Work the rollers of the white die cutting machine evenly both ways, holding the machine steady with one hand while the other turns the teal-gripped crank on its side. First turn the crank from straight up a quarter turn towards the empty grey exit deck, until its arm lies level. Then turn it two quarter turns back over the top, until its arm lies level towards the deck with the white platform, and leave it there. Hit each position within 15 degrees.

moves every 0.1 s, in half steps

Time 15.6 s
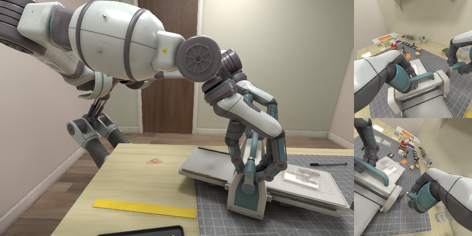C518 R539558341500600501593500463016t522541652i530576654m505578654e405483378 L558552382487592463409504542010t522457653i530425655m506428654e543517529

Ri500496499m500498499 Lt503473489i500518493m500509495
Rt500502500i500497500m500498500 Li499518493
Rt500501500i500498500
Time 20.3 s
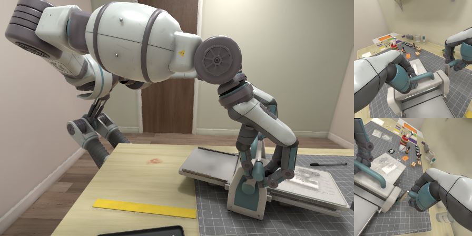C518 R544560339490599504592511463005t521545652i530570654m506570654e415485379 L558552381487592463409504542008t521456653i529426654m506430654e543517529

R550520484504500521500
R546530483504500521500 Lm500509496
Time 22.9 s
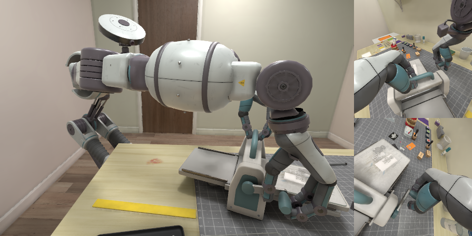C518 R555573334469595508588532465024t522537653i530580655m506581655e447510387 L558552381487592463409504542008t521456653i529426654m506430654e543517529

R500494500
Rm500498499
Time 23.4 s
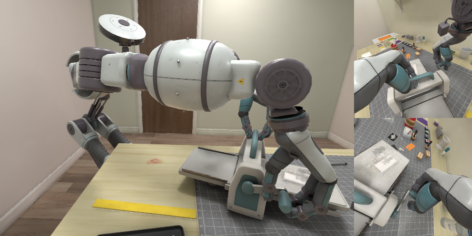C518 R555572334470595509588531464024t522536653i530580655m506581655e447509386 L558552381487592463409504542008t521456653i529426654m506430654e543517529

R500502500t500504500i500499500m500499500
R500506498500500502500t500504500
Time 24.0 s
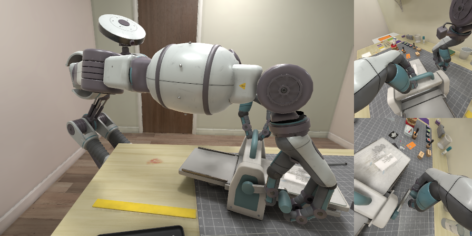C518 R556575334468594508588533465017t522542653i530579655m506580655e448511387 L558552381487592463409504542008t521456653i529426654m506430654e543517529

R502512500t499503500e509524506
R500510500t499503500e504528499
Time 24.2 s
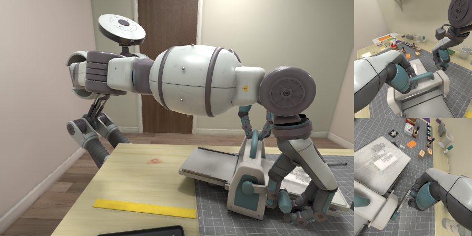C518 R556576334467594509587534465015t522544653i530579655m506580655e450513388 L558552381487592463409504542008t521456653i529426654m506430654e543517529

R496508497t500503500e499522496
Rt500503500e502514498
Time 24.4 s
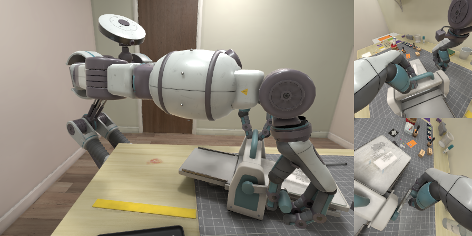C518 R556577334467594509587534465013t521546653i530579655m506580655e450515388 L558552381487592463409504542008t521456653i529426654m506430654e543517529

Rt500499500i500498500m500499500
R502500500t500503499i500496499m500498499
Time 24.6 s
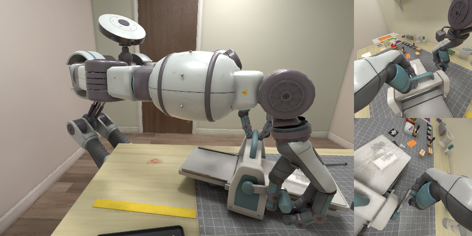C518 R555577334467594509587534465013t521546653i530579655m506580655e450516388 L558552381487592463409504542008t521456653i529426654m506430654e543517529

Rt501507497i500494498m500497498
Rt501510497i500493498m500496499
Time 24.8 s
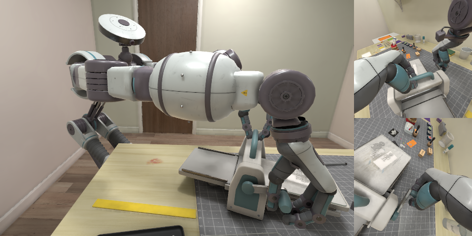C518 R556577334467594509587534465009t521547653i530575654m506578654e450516388 L558552381487592463409504542008t521456653i529426654m506430654e543517529

Rt501509497m500497499
hold
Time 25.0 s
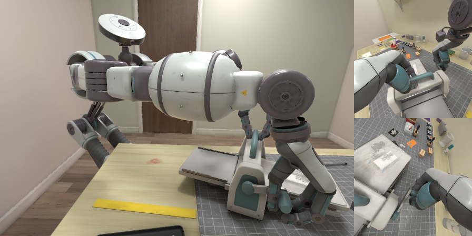C518 R555577334467594509587534465005t522549652i530572653m506576653e450516388 L558552381487592463409504542008t521456653i529426654m506430654e543517529

hold
hold
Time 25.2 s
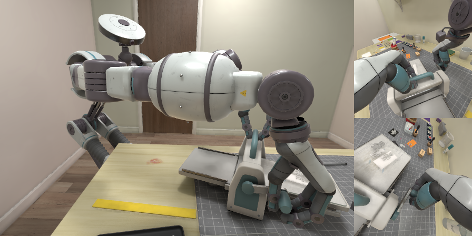C518 R555577334467594509587534465003t522550652i530570653m506575653e449516387 L558552381487592463409504542008t521456653i529426654m506430654e543517529

hold
hold
hold
hold
hold
hold
hold
hold
hold
hold
hold
Lt502474490i500517494m501509495
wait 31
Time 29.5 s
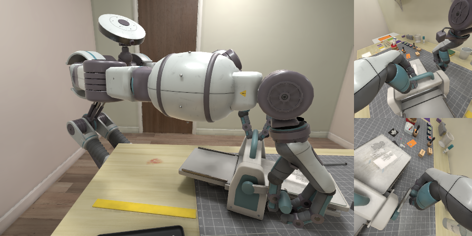C518 R555577334467594509587534465003t522550652i530570653m506575653e449516387 L558552381487592463409504542008t521456653i529426654m506430654e543517529

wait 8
R504494501500500498500
R506488501499500494500t500501499i500503500m500501500
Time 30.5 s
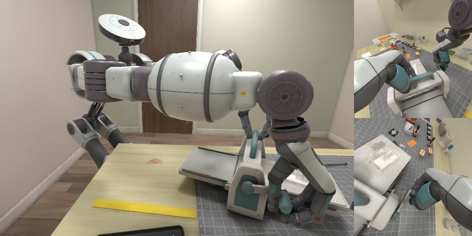C518 R555577334468594508587533465003t522550652i530570653m506575653e449516387 L558552381487592463409504542008t521456653i529426654m506430654e543517529

R508478500497500487500t500492501i500508501m500504501
R509468498496500481500t500486502i500511502m500506502
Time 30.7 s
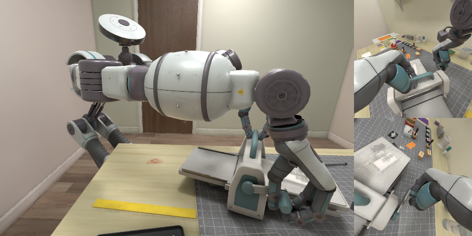C518 R556576334471596507589529464008t522546652i530573653m506577653e446516385 L558552381487592463409504542008t521456653i529426654m506430654e543517529

R505462497495502476500t500487501
R501462496495502474500t499490501
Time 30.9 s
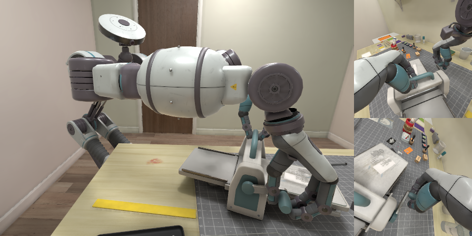C518 R557572334479598506591521464023t522537653i530581654m506581655e440515382 L558552381487592463409504542008t521456653i529426654m506430654e543517529

R496464497495502474500t499494500m500501500
R496468499497500477500t500499500
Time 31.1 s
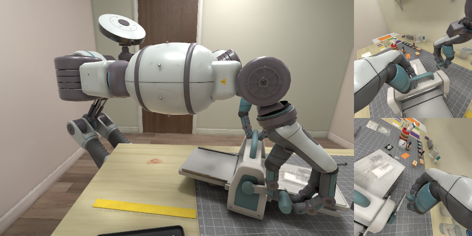C518 R558569333486599504592515463028t521533654i530582655m506581655e433514379 L558552381487592463409504542008t521456653i529426654m506430654e543517529

R494476501497500483500
R496486501499500487500t500502500
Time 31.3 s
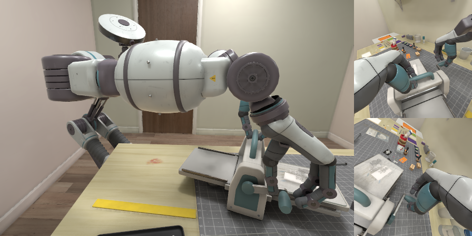C518 R557565333495600502593506463028t521533653i530582655m506582655e428514377 L558552381487592463409504542008t521456653i529426654m506430654e543517529

R498494502
R498498500
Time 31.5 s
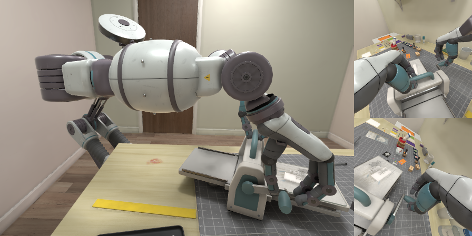C518 R557564333498600502593503463028t521534653i530582655m506582655e426514376 L558552381487592463409504542008t521456653i529426654m506430654e543517529

hold
hold
hold
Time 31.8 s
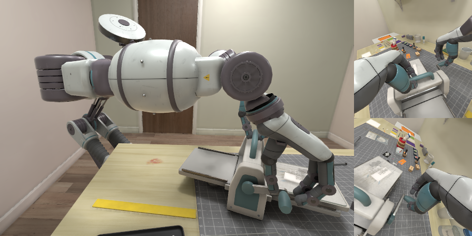C518 R557564333498600502593503463027t521534653i530582655m506582655e426514376 L558552381487592463409504542008t521456653i529426654m506430654e543517529

hold
R502502500
hold
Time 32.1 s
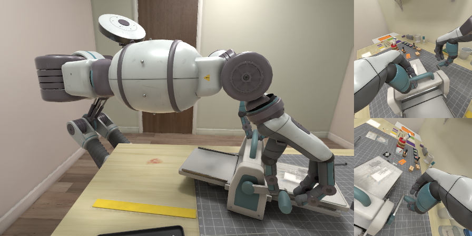C518 R557565333498600502593503463027t521534653i530582655m506582655e426514376 L558552381487592463409504542008t521456653i529426654m506430654e543517529

hold
R500500500
hold
Rt500503500i500498500m500498500
Rt500506500i500495500m500495500
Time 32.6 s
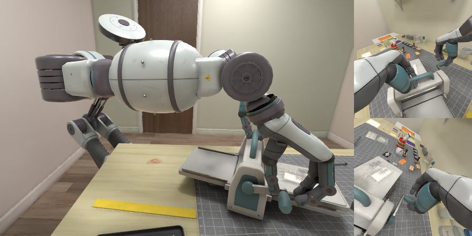C518 R557565333498600502593503463025t521535653i530581655m506581655e426514376 L558552381487592463409504542008t521456653i529426654m506430654e543517529

Rm500495500
Rt500505500i500495500m500495500
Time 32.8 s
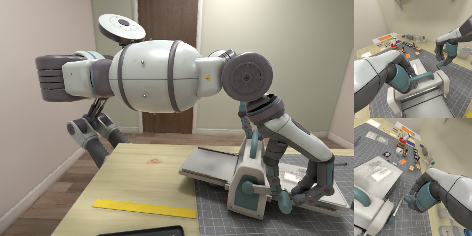C518 R557565333498600502593503463019t521539653i530578655m506578655e426514376 L558552381487592463409504542008t521456653i529426654m506430654e543517529

Rt500505500i500495500m500495500
Rt500505500i500495500m500495500
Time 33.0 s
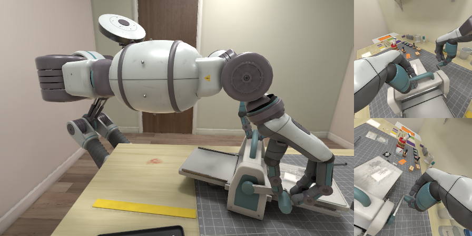C518 R557565333498600502593503463012t522542654i530574655m506574655e426514376 L558552381487592463409504542008t521456653i529426654m506430654e543517529

Rt500502500i500497500m500498500
Rt500507498i500495499m500497499
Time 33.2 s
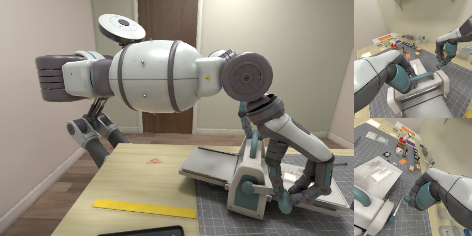C518 R557565333498600502593503463008t522544653i530572655m506572655e426514376 L558552381487592463409504542008t521456653i529426654m506430654e543517529

Rt500502500i500498500m500498500
Rt500505498i500497499m500498499
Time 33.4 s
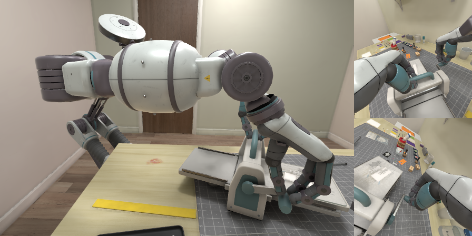C518 R557565333498600502593503463003t522547653i530570654m506571654e426514376 L558552381487592463409504542008t521456653i529426654m506430654e543517529

Rt501512496i500492497m500496498
R500504500t500499500i500500501m500499500
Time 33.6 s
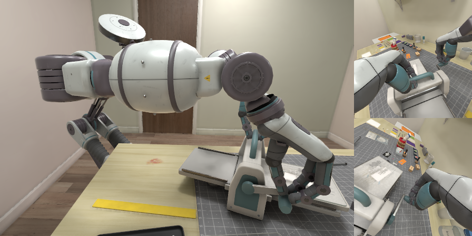C518 R557565333498600502593503463000t522550651i530568653m506569653e426514376 L558552381487592463409504542008t521456653i529426654m506430654e543517529

R500508500i500502501m500501501
R500512500
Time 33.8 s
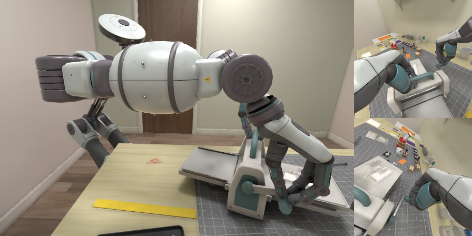C518 R557565333498600502593503463001t522548652i530569655m506569654e426514376 L558552381487592463409504542008t521456653i529426654m506430654e543517529

R500514500t500497501i500501500
R500514500
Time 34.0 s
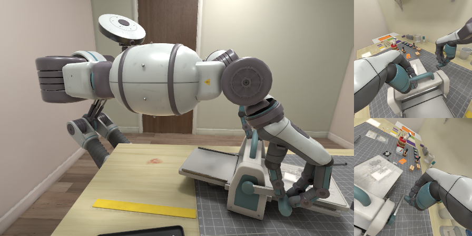C518 R557567333498600502593503463003t521546653i530570654m506570654e426514376 L558552381487592463409504542008t521456653i529426654m506430654e543517529

R500514500
R500512500
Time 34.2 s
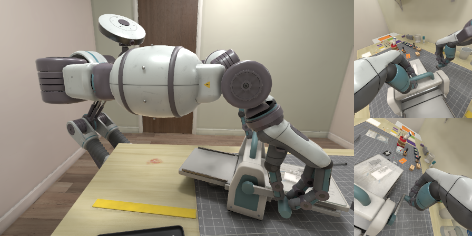C518 R557568333498600502593503463004t521546653i530570655m506571655e426515376 L558552381487592463409504542008t521456653i529426654m506430654e543517529

R500512500
hold
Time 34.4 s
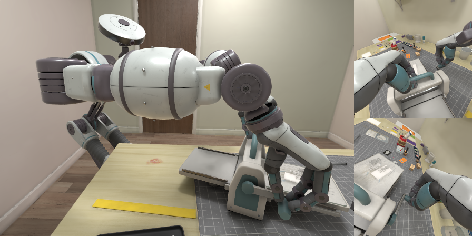C518 R557569333497600502593503463004t521546653i530570655m506571655e426515376 L558552381487592463409504542008t521456653i529426654m506430654e543517529

hold
Rm499498500 Lt503474490
hold
Rt500498500i500502500m499500500 Lt502480493i500513496m500507497
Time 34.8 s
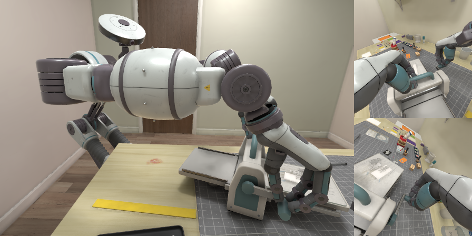C518 R558569333498600502593503463004t521546653i530570655m505571655e426515376 L558552381487592463409504542008t521456653i529426654m506430654e543517529

R500498500t500495500i500506500m500505499 Lt501493498i500505499m500502499
R498494500t500491500i500509500m500510499 Lt500501500i500499500m500499500
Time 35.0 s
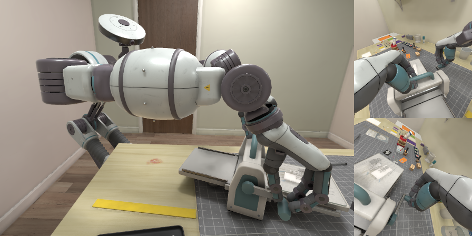C518 R557569333497600502593503463010t521543653i530573654m505573654e426515376 L558552381487592463409504542009t521457653i529425655m506429654e543517529

R500488500t500489500i500511500m501512499 L500498502
R500482500t500489500i500511500m501511500 L500496502i500499500m500499500
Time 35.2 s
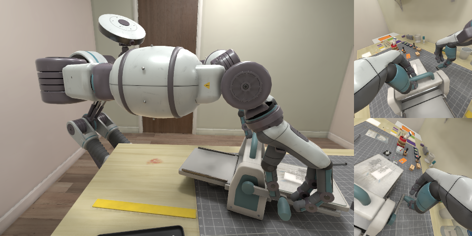C518 R557568333498600502593503463021t521537653i530578654m505580654e426515376 L558552382487592463409504542012t521458653i529424655m506428654e543517529

R500474500t500489500i500511500m501510500 L502494502t500500499
R498468502t500489500i500511500m500510500 L502494502t500503500i500498500m500498500
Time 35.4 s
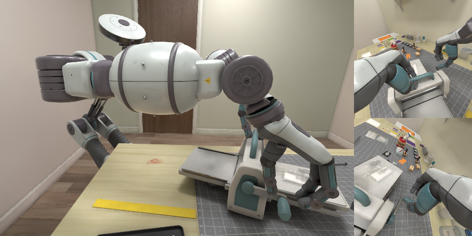C518 R557565333498600502593503463038t521529653i530587654m506588654e426514376 L558551382487592463409504542013t521459653i529424655m506427654e543516529

R498466502t500488500i500511500m500511500 L501492504t500507500i500493500m500492500
R498464502t500488500i500511500m500511500 L501490504t500512500i500490499m500486499
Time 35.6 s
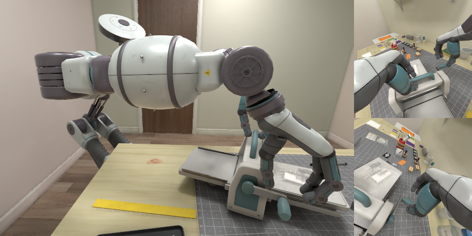C518 R557562334498600502593503463048t521524653i530592655m506593654e426512376 L558551382487592463409504542018t521461653i529422655m506425654e544516529

R498464502t500490500i500510500m500510500 L501486506t500512500i500489500m500486500
R496466501 L503482507t500511500i501489500m500488500
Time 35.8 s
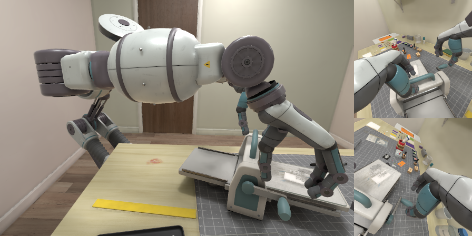C518 R557558334498600502593503463064t521516653i530600655m506601654e426511377 L559549383487592463409504542038t521471653i529413654m506413654e544516530

R496466501 L504474511t500510501i501489501m500490501
R496464501 L507466516t500511500i500489500m500490500
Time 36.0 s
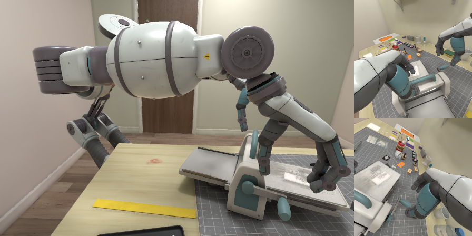C518 R556554334498600502593503463067t521514653i530602655m506603654e426509377 L559546384487592463409504542050t521477653i530406655m506407654e544515531

R495466503t500499500 L510458522t500511500i500489500m500489500
R493466505e496494499 L513452527i500493500e508470522
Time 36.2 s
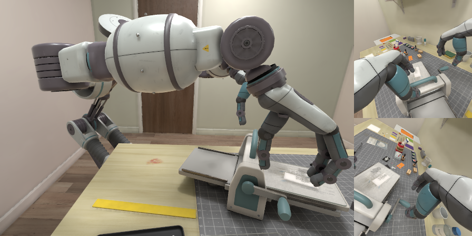C518 R556551334497600502593503463068t521514653i530602655m506603654e425507377 L560542386487592463409504542064t521483653i530399655m506400654e545513533

R493466505 L516450532i500497500m500496500
R491468502 L515448534
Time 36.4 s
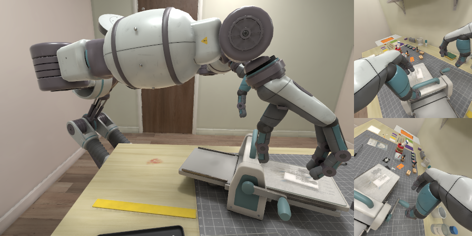C518 R555547334498600502593503463068t521514653i530602655m506603654e425507377 L562537390487592463409505542068t521486653i530397655m506398654e546510535

R493472503 L516456532
R496478501 L517464528
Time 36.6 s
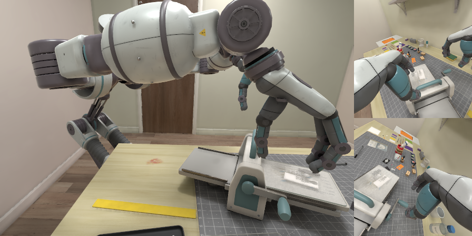C518 R554545335498600502593503463068t521514653i530602655m506603654e424506377 L563533392487592463409504542068t521486653i530397655m506398654e547508538

R498488502 L514474521
R498492500 L509482514
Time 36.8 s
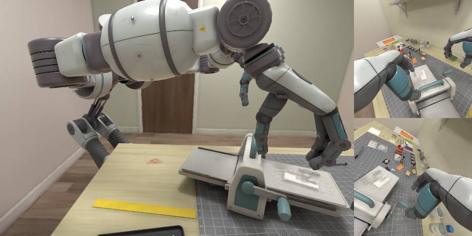C518 R554544335498600502593503463068t521514653i530602655m506603654e424505377 L564530395487592463409504542068t521486653i530398655m506398654e547507540

L505492507
hold
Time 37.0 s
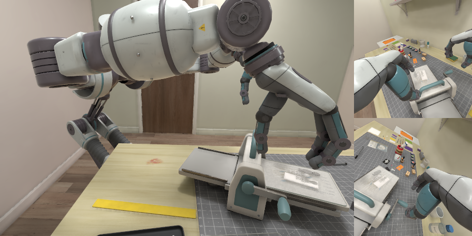C518 R554543335498600502593503463068t521514653i530602655m506603654e424505377 L565529396487592463409504542068t521486653i530398655m506398654e547506541

hold
L500500500
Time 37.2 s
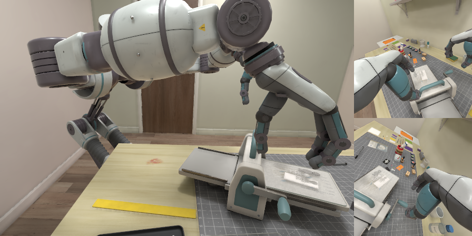C518 R554543335498600502593503463068t521514653i530602655m506603654e424505377 L565529396487592463409504542068t521486653i530398655m506398654e547506541

hold
hold
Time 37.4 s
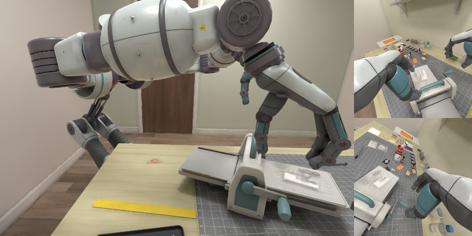C518 R554543335497600502593503463068t521514653i530602655m506603654e424505377 L565529396487592463409504542068t521486653i530398655m506398654e547506541

hold
hold
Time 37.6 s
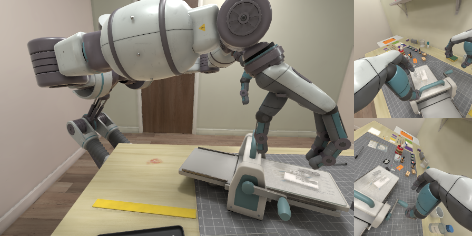C518 R554543335497600502593503463068t521514653i530602655m506603654e424505377 L565529396487592463409504542068t521486653i530398655m506398654e547506541

done
